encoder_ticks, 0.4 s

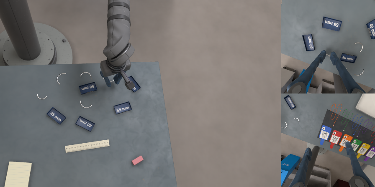R joints 83 71 -75 122 135 -122 92, 420 -341 207, 0 0 -100, 2 -100 0, 124. L joints 70 10 -68 50 99 -110 57, 674 104 44, 0 0 -100, -25 -97 0, 17. Camera 982 -226 1110, -18 34 -92, 60 78 17
2991,2852,1198,3434,3582,657,3094,124,2846,2165,1270,2622,3177,793,2700,17

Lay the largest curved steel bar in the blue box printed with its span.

2991,2852,1198,3434,3582,657,3094,124,2827,2154,1273,2591,3142,831,2578,17
